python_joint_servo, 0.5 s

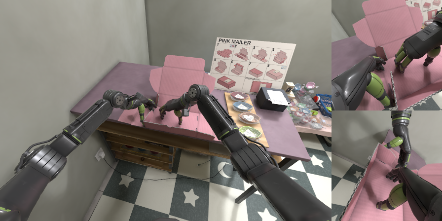R joints 51 4 -35 58 54 -73 -43, 568 2 817, 2 0 -100, 36 93 1, 81, tips 16 0 124, 21 94 125, 4 98 125, -13 95 121, -28 95 107. L joints 47 28 -45 75 62 -55 21, 582 108 829, -11 -43 -90, -97 23 0, 96, tips 5 14 120, 21 -109 121, 4 -93 125, -12 -100 122, -28 -100 104. Torso joints 394. Base. Head 3 46. Camera 76 6 1369, 71 3 -71, 5 -100 0
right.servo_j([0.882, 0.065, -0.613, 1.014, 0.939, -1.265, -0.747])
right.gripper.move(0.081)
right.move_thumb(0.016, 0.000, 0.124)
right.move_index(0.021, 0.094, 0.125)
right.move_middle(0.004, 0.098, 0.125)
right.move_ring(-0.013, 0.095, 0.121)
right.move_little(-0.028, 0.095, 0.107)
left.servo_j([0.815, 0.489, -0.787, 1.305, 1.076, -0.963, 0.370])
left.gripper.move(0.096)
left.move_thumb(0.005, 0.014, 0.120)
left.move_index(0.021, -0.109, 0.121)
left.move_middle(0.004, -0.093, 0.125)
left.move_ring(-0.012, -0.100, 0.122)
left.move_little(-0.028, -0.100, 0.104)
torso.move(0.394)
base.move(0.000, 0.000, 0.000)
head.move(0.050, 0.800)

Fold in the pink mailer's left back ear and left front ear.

right.servo_j([0.865, 0.063, -0.614, 0.990, 0.941, -1.251, -0.763])
right.gripper.move(0.061)
right.move_thumb(0.022, 0.008, 0.125)
right.move_middle(0.005, 0.086, 0.126)
left.servo_j([0.814, 0.482, -0.789, 1.304, 1.063, -0.956, 0.389])
left.gripper.move(0.044)
left.move_thumb(0.014, -0.022, 0.124)
left.move_index(0.021, -0.089, 0.126)
left.move_middle(0.004, -0.081, 0.124)
left.move_ring(-0.012, -0.097, 0.122)
left.move_little(-0.028, -0.097, 0.107)
